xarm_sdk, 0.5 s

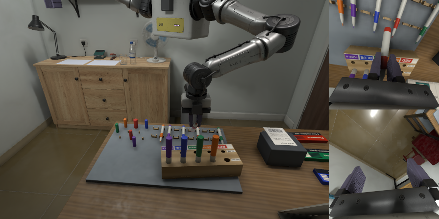R 565 -312 1305, 0 0 -100, 0 100 0, 94. L 425 455 924, -4 0 -100, -69 72 3, 17. Camera 911 791 1279, -62 -63 -47, -71 70 0
right.set_servo_cartesian([565.3, -312.4, 1305.3, 180.0, 0.0, -180.0])
right.set_gripper_position(850)
left.set_servo_cartesian([425.3, 454.7, 923.7, 178.4, -1.7, -136.3])
left.set_gripper_position(152)

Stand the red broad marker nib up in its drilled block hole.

right.set_servo_cartesian([565.3, -312.6, 1305.4, 180.0, 0.0, -179.9])
left.set_servo_cartesian([427.2, 514.4, 947.3, 178.7, 21.1, -134.6])
left.set_gripper_position(125)
